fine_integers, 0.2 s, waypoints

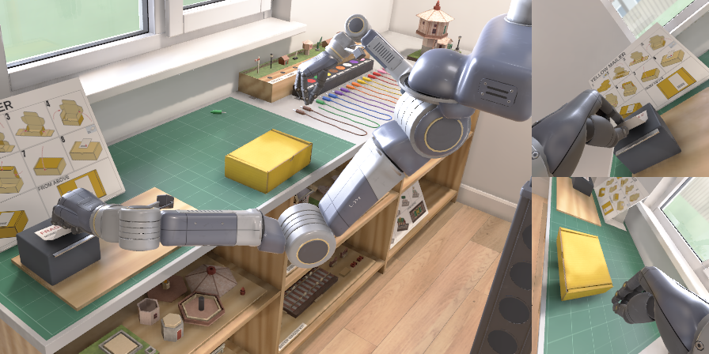R 604 -216 918, 4 5 -100, 62 78 7, 0, tips 14 42 124, 22 52 126, 4 50 125, -13 51 122, -28 53 110. L 600 576 887, 57 0 -82, -82 -1 -57, 0, tips 15 -41 124, 17 -52 126, 6 -45 65, -10 -41 58, -22 -41 53. Base. Camera -250 1116 1572, 51 -70 -50, -78 -62 6
60406,-21573,91838,10269,29424,971,0,1443,4222,12398,2158,5178,12576,382,4959,12501,-1256,5118,12204,-2762,5299,10956,59974,57621,88725,-18850,18643,-5885,0,1518,-4088,12407,1678,-5178,12562,615,-4462,6538,-1032,-4149,5850,-2168,-4117,5291,0,0,0

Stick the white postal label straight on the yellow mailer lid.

60409,-21574,91837,10270,29425,980,57,1469,4507,12307,2134,4861,12459,389,4863,12506,-1256,5110,12205,-2766,5292,10956,60514,57558,90980,-18845,18653,-5890,0,1587,-4774,12188,1803,-4388,12284,616,-4472,6538,-967,-4105,5913,-2122,-4123,5287,-4,-1,-1
